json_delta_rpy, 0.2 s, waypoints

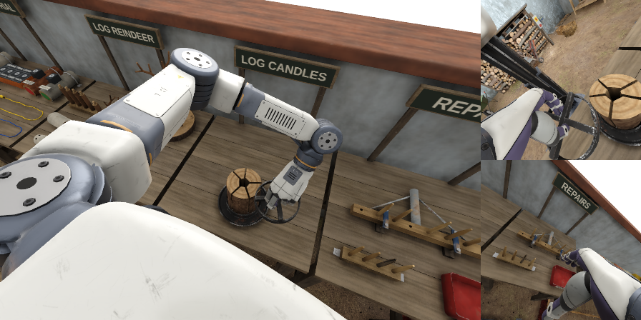R 356 -353 1130, 0 0 -100, 100 0 0, 96, tips 15 -12 123, 21 106 124, 4 106 125, -13 107 122, -28 104 102. L 401 110 1020, 1 0 -100, 99 -17 1, 24, tips 15 -32 123, 22 -71 125, 7 -71 125, -10 -43 56, -22 -42 51. Base. Head 35 55. Camera 110 41 1602, 47 33 -82, 57 -82 0

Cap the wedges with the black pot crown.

{"right": {"position": {"x": -0.3, "y": 0.2, "z": -0.1}}, "left": {"position": {"x": 4.5, "y": 65.5, "z": 1.0}, "rotation": {"roll": 0.1, "pitch": 0.1, "yaw": -11.2}, "grip": 0.09, "thumb": {"thumb_x": 2.7, "thumb_y": -25.7, "thumb_z": -10.8}, "index": {"index_x": -0.3, "index_y": 11.9, "index_z": -2.9}, "middle": {"middle_x": -1.1, "middle_y": 13.7, "middle_z": -4.9}, "ring": {"ring_x": -0.1, "ring_y": -0.3, "ring_z": -0.2}, "little": {"little_x": 0.6, "little_y": 0.8, "little_z": 0.3}}}
